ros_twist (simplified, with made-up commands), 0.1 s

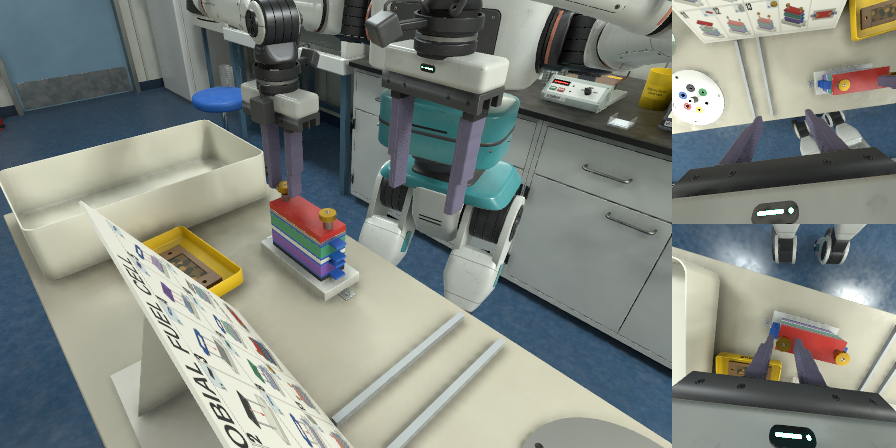R 443 -129 145, 0 0 -100, 13 99 0, 37. L 478 137 237, 0 0 -100, -25 -97 0, 78. Base. Camera 930 305 499, -69 -46 -56, -56 83 1

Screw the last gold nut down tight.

right_twist: {linear: {x: 0.000, y: 0.000, z: 0.000}, angular: {x: 0.00, y: 0.00, z: 2.05}}
right_gripper: {position: 0.037}
left_twist: {linear: {x: 0.000, y: 0.000, z: 0.000}, angular: {x: 0.00, y: 0.00, z: 0.00}}
left_gripper: {position: 0.078}
cmd_vel: {linear: {x: 0.000, y: 0.000}, angular: {z: 0.00}}
